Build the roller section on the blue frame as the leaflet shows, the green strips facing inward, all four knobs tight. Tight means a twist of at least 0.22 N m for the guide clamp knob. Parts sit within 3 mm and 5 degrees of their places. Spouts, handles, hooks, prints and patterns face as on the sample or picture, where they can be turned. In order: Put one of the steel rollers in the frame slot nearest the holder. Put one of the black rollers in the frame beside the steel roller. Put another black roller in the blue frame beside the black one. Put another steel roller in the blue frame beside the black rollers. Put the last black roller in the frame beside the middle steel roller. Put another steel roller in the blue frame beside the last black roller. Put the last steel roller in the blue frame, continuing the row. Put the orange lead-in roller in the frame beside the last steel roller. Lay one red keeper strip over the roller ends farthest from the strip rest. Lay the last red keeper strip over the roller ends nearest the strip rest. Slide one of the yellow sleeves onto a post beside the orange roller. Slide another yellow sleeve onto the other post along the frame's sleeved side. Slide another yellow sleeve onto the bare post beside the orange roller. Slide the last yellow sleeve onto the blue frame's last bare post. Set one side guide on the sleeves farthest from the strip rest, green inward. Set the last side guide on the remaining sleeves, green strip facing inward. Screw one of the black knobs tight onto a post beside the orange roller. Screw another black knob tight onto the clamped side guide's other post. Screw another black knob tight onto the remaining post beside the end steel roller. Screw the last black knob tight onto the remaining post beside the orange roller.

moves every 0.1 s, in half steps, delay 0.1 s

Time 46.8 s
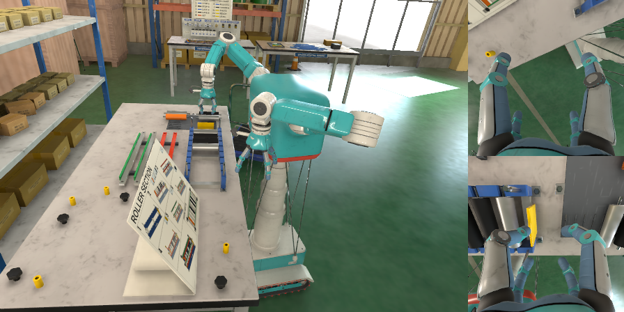C529 R475649639500600500566500575065t500460624i540500623m500539623r461500623e495571704 L529631470500600501457499590126t500573623i573500623m500427623r427500623e598582447

R499498609
R498498610
R496498609
R496496609
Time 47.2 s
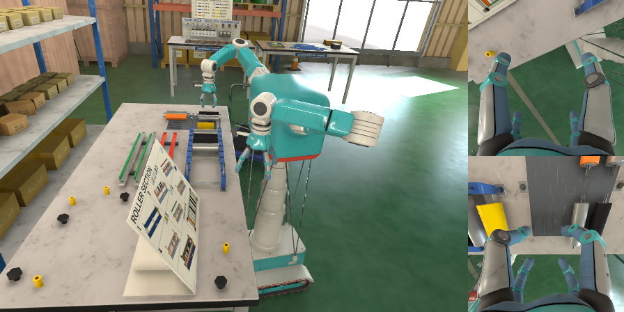C529 R475649665500600500566500575065t500460624i540500623m500539623r461500623e514580721 L529631470500600501457499590126t500573623i573500623m500427623r427500623e598582447

R498498607
R499510606e572538524
R499524600
R498546582501500501500
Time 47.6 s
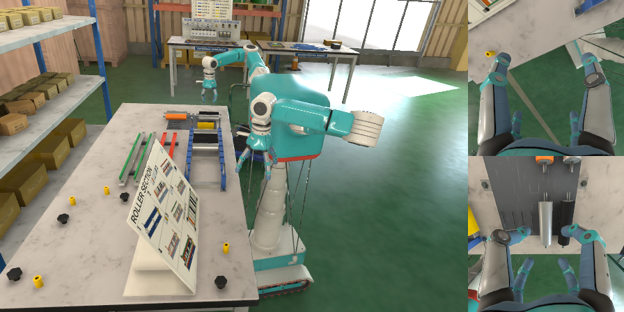C529 R474651688500600499566500575065t500460624i540500623m500539623r461500623e532588728 L529631470500600501457499590126t500573623i573500623m500427623r427500623e598582447

R497566559
R499564533
R499550513
R500526503
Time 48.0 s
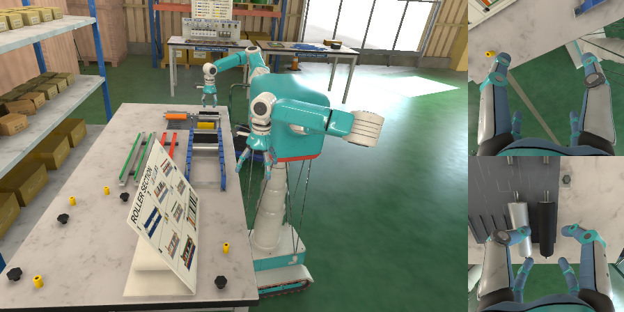C529 R474663699500600500566500575065t500460624i540500623m500539623r461500623e537590729 L529631470500600501457500590126t500573623i573500623m500427623r427500623e598582447

hold
hold
hold
R499514499
R496532499
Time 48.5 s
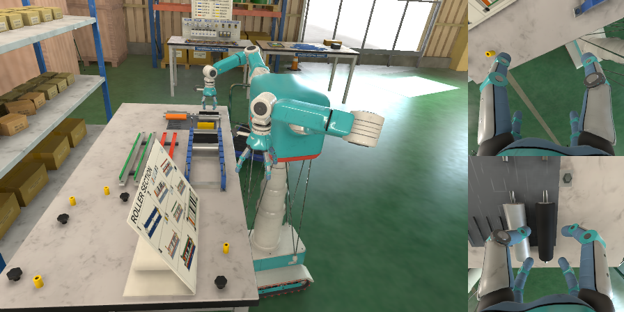C529 R474666699500600500566500575065t500460624i540500623m500539623r461500623e536590728 L529631470500600501457500590126t500573623i573500623m500427623r427500623e598582447

R497540500
R499538499
R500534500
R500528500
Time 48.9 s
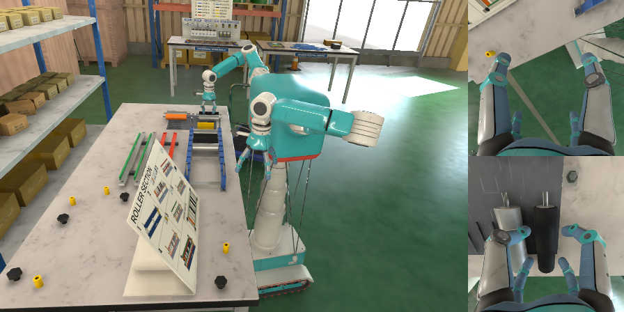C529 R473674698500600500566500575065t500460624i540500623m500539623r461500623e531588728 L529631470500600501457500590126t500573623i573500623m500427623r427500623e598582447

R501516501
hold
hold
Rt500505500i496500500m500496501r504500501
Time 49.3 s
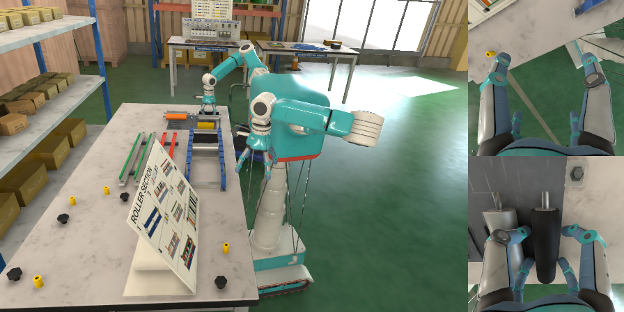C529 R473678698500600500566500575065t500460624i540500623m500539623r461500623e529588727 L529631470500600501457500590126t500573623i573500623m500427623r427500623e598582447

Rt500513500i488500500m500488501r511500501
Ri488500499m500488500r512500500
Ri488500500m500488500r512500500
R500498500t500505498i495500498m500494497r505500498
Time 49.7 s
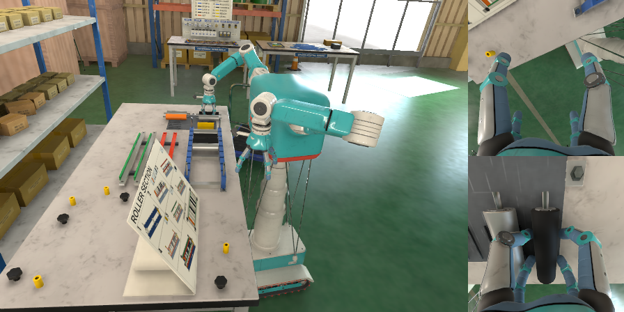C529 R473678698500600500566500575052t500467624i533500624m500533624r467500624e529588727 L529631470500600501457500590126t500573623i573500623m500427623r427500623e598582447

Rt500510496i489500496m500487495r511500496
Rt500514494i483500493m500481492r517500493
hold
Rr516500494
Rm500483494
Rt500512496
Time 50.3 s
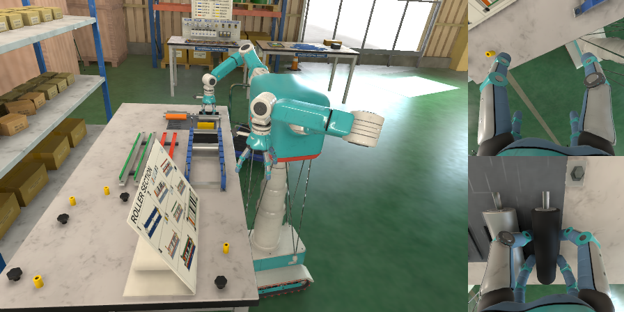C529 R473678698500600500566500575050t500469623i531500623m500532623r469500623e529588727 L529631470500600501457500590126t500573623i573500623m500427623r427500623e598582447

R500492500
R500468500
R501438499
R503412500
R503394497
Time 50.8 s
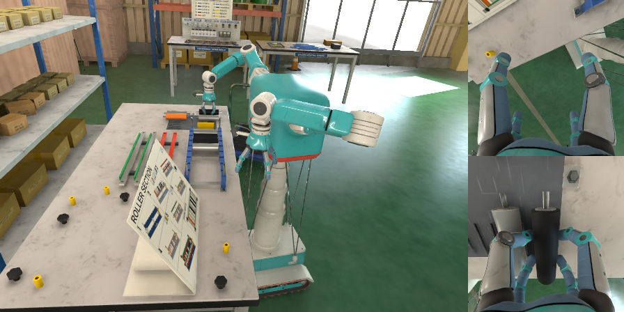C529 R473672698500600500566500575050t500469623i531500623m500532623r469500623e532588728 L529631470500600501457500590126t500573623i573500623m500427623r427500623e598582447

R501390484
R501396467
R503422438
R504450411
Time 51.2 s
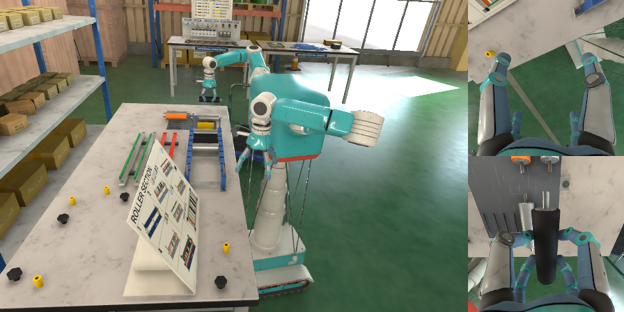C529 R473650695499600500566500575050t500469623i531500623m500532623r469500623e537589728 L529631470500600501457500590126t500573623i573500623m500427623r427500623e598582447

R504474397
R504490391499498499500
R505496390
R507498388
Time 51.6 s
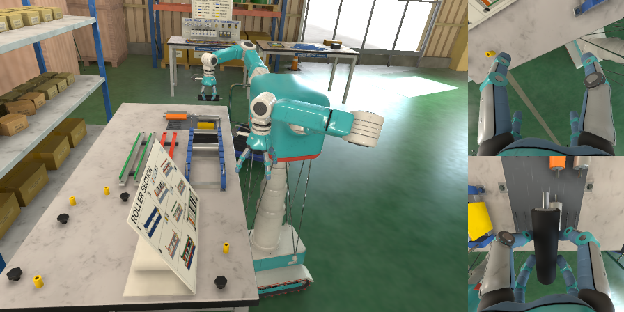C529 R474644675500600500566500575050t500469623i531500623m500532623r469500623e525584725 L529631470500600501457500590126t500573623i573500623m500427623r427500623e598582447

R505498390
R505496390e409462438
R505496390e412458427
R505494390
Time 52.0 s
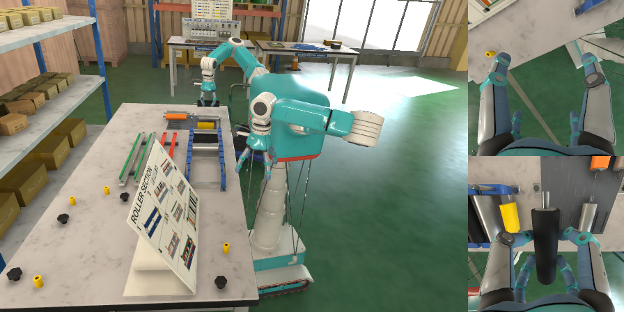C529 R475644651500600500565500576050t500469623i531500623m500532623r469500623e505577715 L529631470500600500457500590126t500573623i573500623m500427623r427500623e598582447

R505496390
R505496390
R505496390
R505496390e444478391
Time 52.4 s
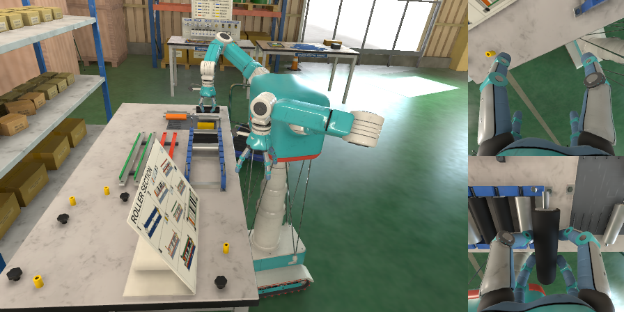C529 R476644627500600500565500576050t500469623i531500623m500532623r469500623e488570695 L529631470500600500457500590126t500573623i573500623m500427623r427500623e598582447

R507496391e454482390
R507496391e463488390
R507496391e471496390
R505496390e480500393
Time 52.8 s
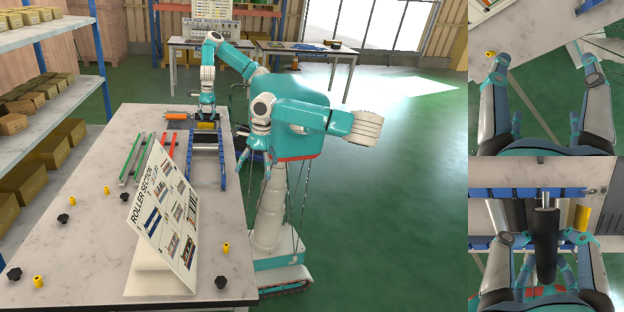C529 R477644604500600500565500576050t500469623i531500623m500532623r469500623e477566672 L529631469500600500457500590126t500573623i573500623m500427623r427500623e598582447

R505496390e487504394
R505498392e494506395
R505508395
R507526402
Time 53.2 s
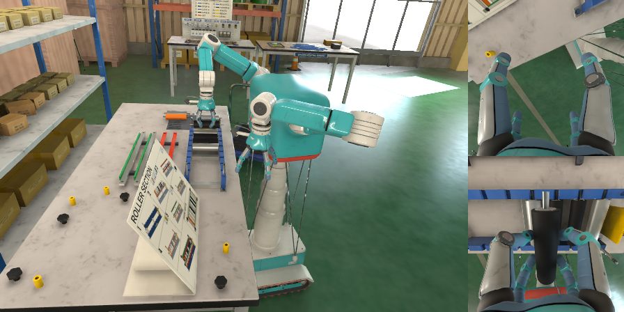C529 R477644580500600500565500576050t500469623i531500623m500532623r469500623e474567648 L529631469500600501457500590126t500573623i573500623m500427623r427500623e598582447

R505552424
R503568446
R501566473
R501550490
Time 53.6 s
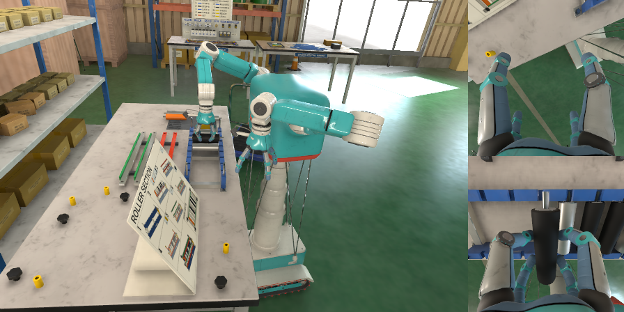C529 R478655563500600500565500576050t500469623i531500623m500532623r469500623e474575630 L529631469500600501457500590126t500573623i573500623m500427623r427500623e598582447

R501526499
hold
hold
hold
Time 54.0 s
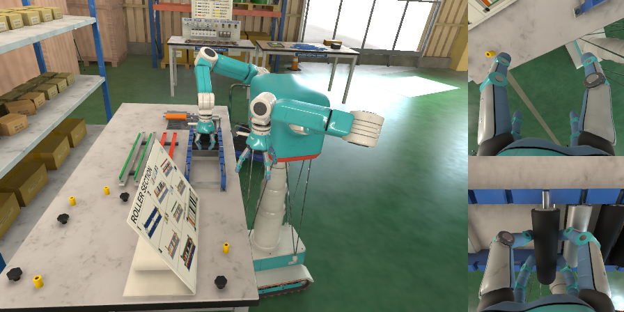C529 R478662561500600500565500576050t500469623i531500623m500532623r469500623e473579627 L529631469500600501457500590126t500573623i573500623m500427623r427500623e598582447

hold
R500508503
R499518501
R500524503
R500524500
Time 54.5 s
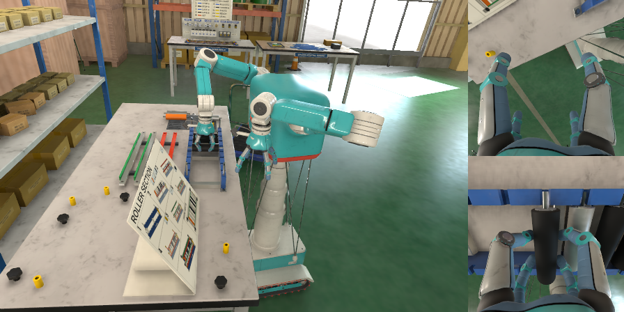C529 R478665562500600500565500576050t500469623i531500623m500532623r469500623e473581627 L529631470500600501457500590126t500573623i573500623m500427623r427500623e598582447

R503524500
R503520500
R501510501
hold
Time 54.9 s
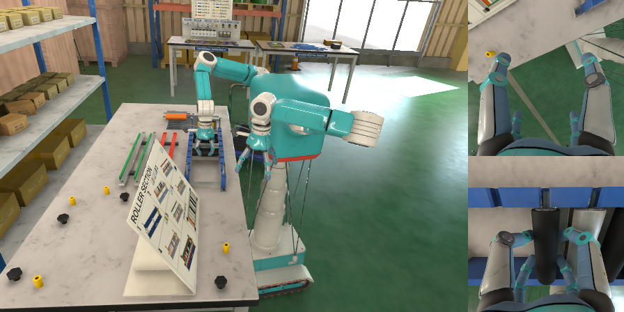C529 R478670562500600500566500576049t500469623i531500623m500532623r469500623e472584626 L529631469500600501457500590126t500573623i573500623m500427623r427500623e598582447

hold
R501498501t500509497i488500496m501487496r512500496
Rt500503499i496500499m500495499r504500499
Rt500499500i501500500m500501500r499500500
Rt500498500i502500500m500502500r498500500
Rt500497500i503500500m500503500r497500500
R500498500t500497500i504500500m500504500r497500500
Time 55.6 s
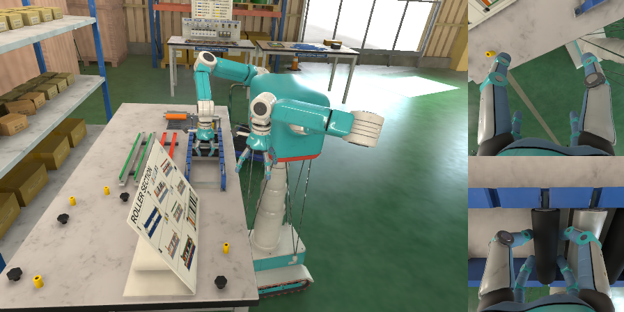C529 R478671562500600500566500576053t500467623i533500623m500533623r467500623e472584626 L529631469500600501457500590126t500573623i573500623m500427623r427500623e598582447

Rt500497500r497500500
Ri503500500m500503500
hold
R501498501m500502500
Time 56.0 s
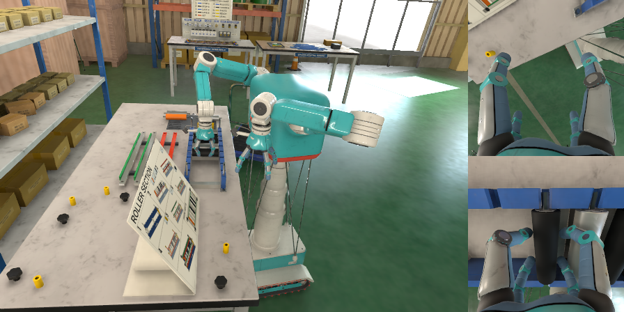C529 R478671562500600500565500576059t500464623i536500623m500536623r464500623e472584626 L529631469500600501457500590126t500573623i573500623m500427623r427500623e598582447

hold
Rm500502500
hold
R501494501
R501470501
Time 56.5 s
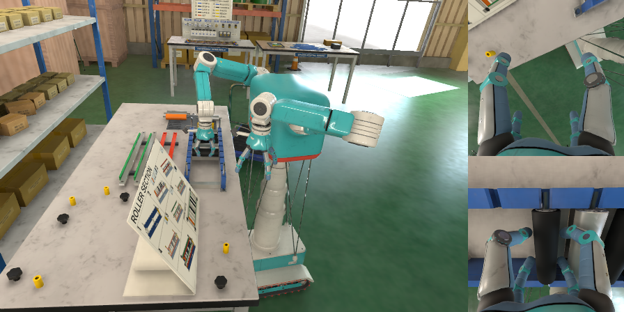C529 R478671562500600500565500576060t500463623i536500623m500537623r464500623e472584626 L529631469500600501457499590126t500573623i573500623m500427623r427500623e598582447

R501442501m500502500
R501416510m500499500
R503406525t500497500i503500500m500502500r497500500
R500424557
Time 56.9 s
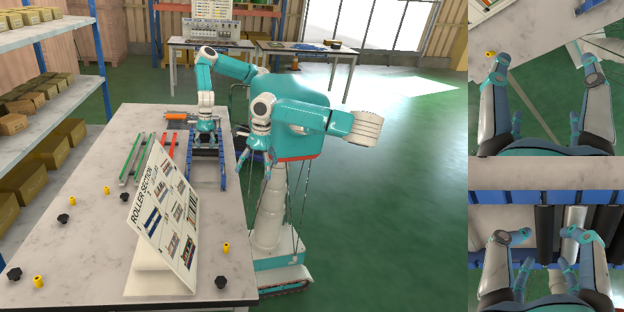C529 R478658563500600500565500576062t500463623i537500623m500538623r464500623e473578629 L529631469500600501457499590126t500573623i573500623m500427623r427500623e598582447

R500452585r497500500e502458583
R498476602e500468596
R499492606
R499498609
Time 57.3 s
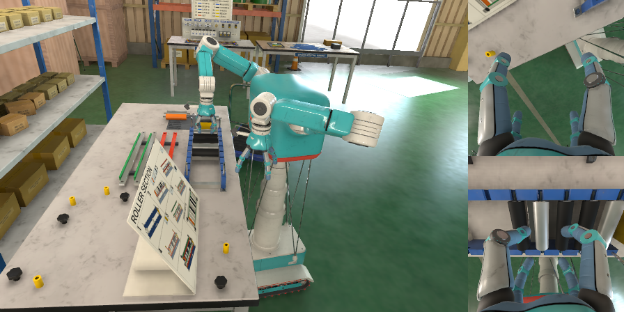C529 R477649581500600500565501576066t500460623i539500623m500540623r461500623e473569646 L529631469500600501457499590126t500573623i573500623m500427623r427500623e598582447

R499498609
R496498609
R498498607
R499498609e539502606
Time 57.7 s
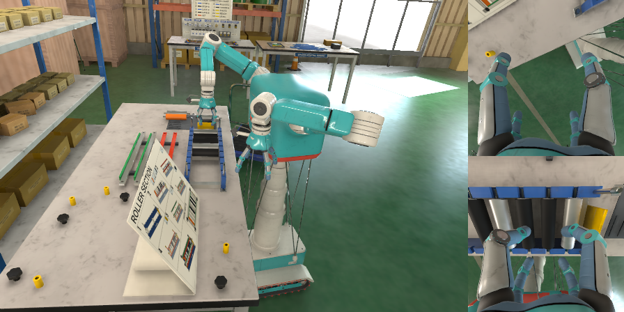C529 R477649605500600499565501576066t500460623i539500623m500540623r461500623e475568669 L529631470500600501457499590126t500573623i573500623m500427623r427500623e598582447

R499498609
R498498607
R499498609
R499498609500502500500
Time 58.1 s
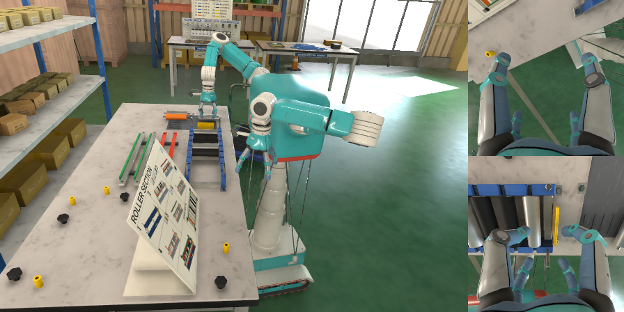C529 R476649628500600499565501576066t500460623i540500623m500540623r461500623e485570692 L529631470500600501457499590126t500573623i573500623m500427623r427500623e598582447

R499498609
R499496609
R499498609503500500500
R496498609
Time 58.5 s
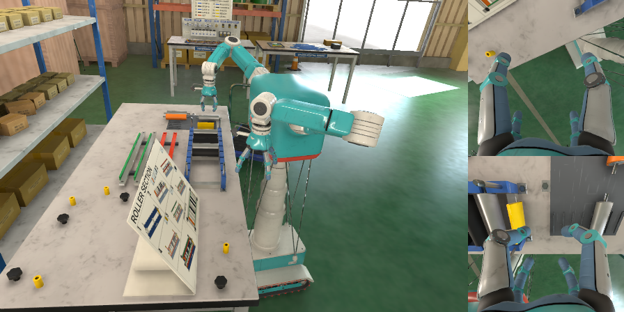C529 R476649651500600499566501575066t500460623i540500623m500540623r461500623e503577713 L529631470500600501457499590126t500573623i573500623m500427623r427500623e598582447

R496500609
R499510606
R499524600
R499548581
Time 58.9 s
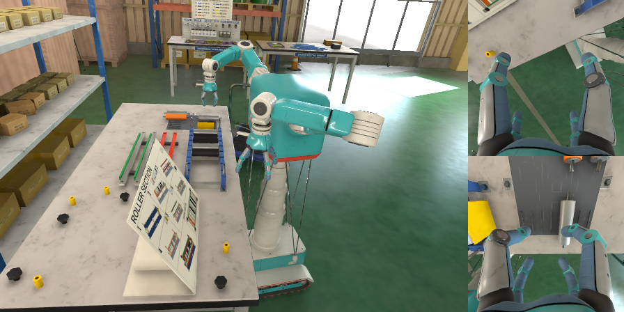C529 R476651674500600500566500575066t500460623i540500623m500540623r461500623e523584725 L529631470500600501457499590126t500573623i573500623m500427623r427500623e598582447

R499566558e523518508
R499564533
R499548513
R500526503
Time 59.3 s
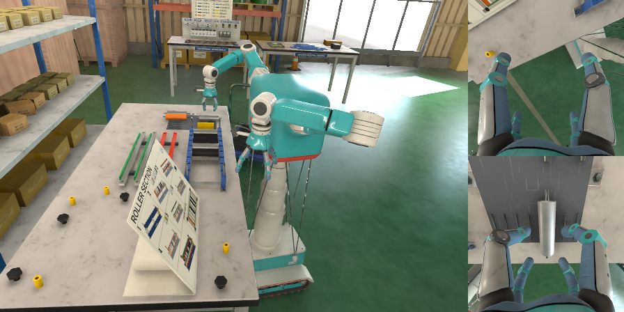C529 R475664684500600500566500575066t500460623i540500623m500540623r461500623e529587727 L529631470500600501457500590126t500573623i573500623m500427623r427500623e598582447

hold
hold
hold
R497514500
R494530500
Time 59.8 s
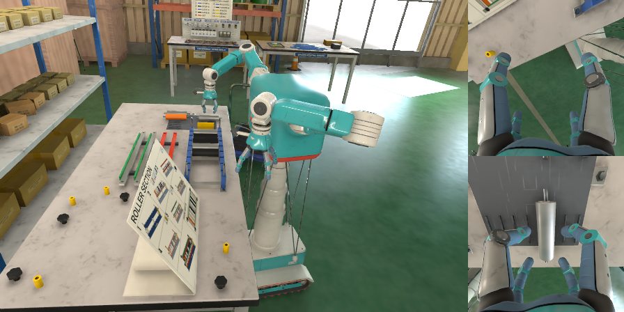C529 R475666685500600500566500575066t500460623i540500623m500540623r461500623e528587727 L529631470500600501457500590126t500573623i573500623m500427623r427500623e598582447

R494538500
R497536500
R500532500
R501528501
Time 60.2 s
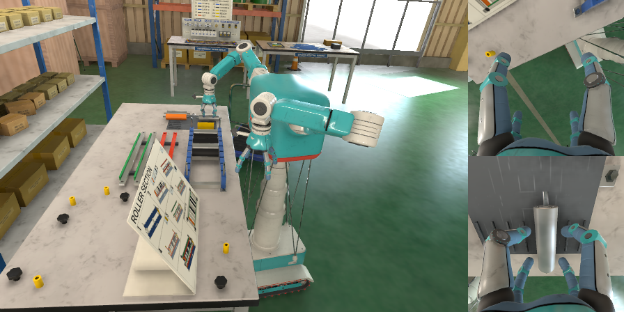C529 R474673684500600500566500575066t500460623i540500623m500540623r461500623e523586725 L529631470500600501457500590126t500573623i573500623m500427623r427500623e598582447

R500516500
R500504500
hold
Rt500504500i496500500m500496500r504500500
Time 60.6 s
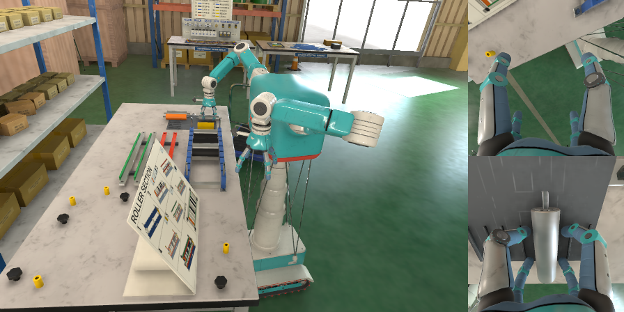C529 R474678684500600500566500575066t500460623i540500623m500540623r461500623e521586725 L529631470500600501457500590126t500573623i573500623m500427623r427500623e598582447

Rt500512500i488500500m500488500r512500500
Rt500512500
Rt500511500i488500500m500488500r512500500
Rt500502499i497500499m500496499r503500499
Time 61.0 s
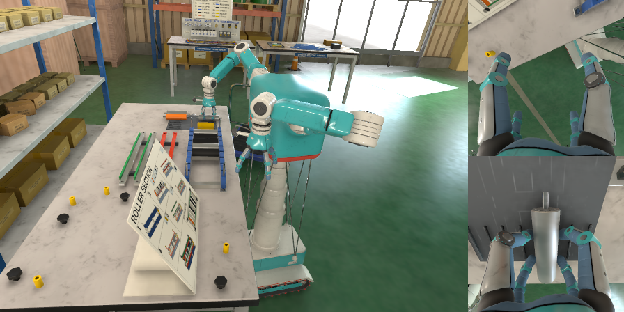C529 R474678684500600500566500575052t500468624i532500624m500533624r468500624e521586725 L529631469500600501457500590126t500573623i573500623m500427623r427500623e598582447

Rt500507497i490500497m500489496r509500497
Rt500512494i483500493m500482492r516500493
Rt500513495m500482493
hold
hold
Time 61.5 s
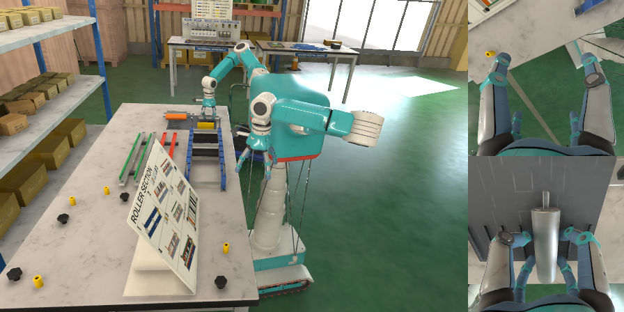C529 R474678684500600500566500575050t500469623i531500623m500532623r469500623e521586725 L529631470500600501457500590126t500573623i573500623m500427623r427500623e598582447

R500468500
R500436500
R503410500
R503396497
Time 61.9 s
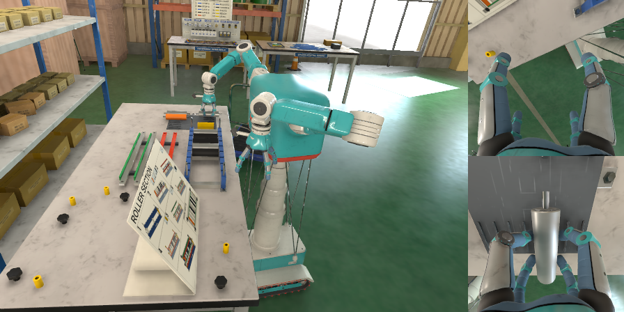C529 R474669685500600500566500575050t500469623i531500622m500532623r469500622e524586726 L529631470500600501457500590126t500573623i573500623m500427623r427500623e598582447

R503390486
R501396467
R504422436
R504452411
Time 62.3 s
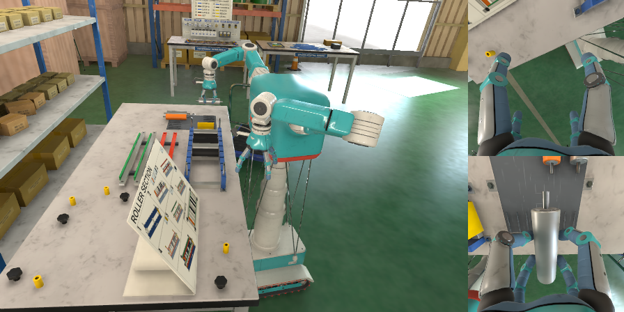C529 R474648680499600500566500575050t500469623i531500622m500532623r469500622e530586727 L529631470500600501457500590126t500573623i573500623m500427623r427500623e598582447

R505476395
R504490391
R504496388e406464447
R505498390e408460434
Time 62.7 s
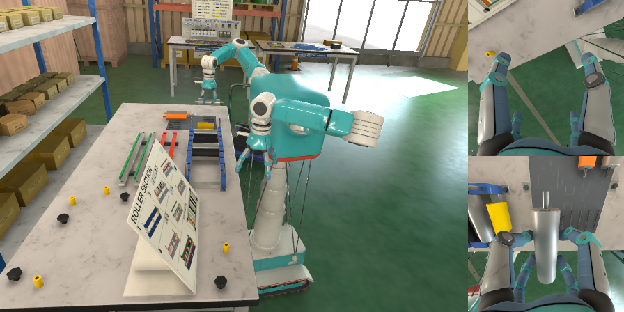C529 R475644658500600501566500575050t500469623i531500622m500532623r469500622e514580720 L529631470500600500457500590126t500573623i573500623m500427623r427500623e598582447

R505498390e411464426
R505496390e415466416
R505496390e422470406
R505496390497498500500e430474400
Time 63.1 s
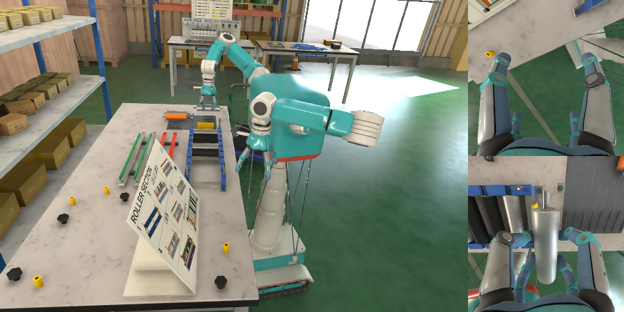C529 R476644637500600501566500575050t500469623i531500622m500532623r469500622e494572704 L529631470500600500457500590126t500573623i573500623m500427623r427500623e598582447

R505496390e439480397
R507496391e447484391
R507498391500500500500e457488390
R505496390e465492390
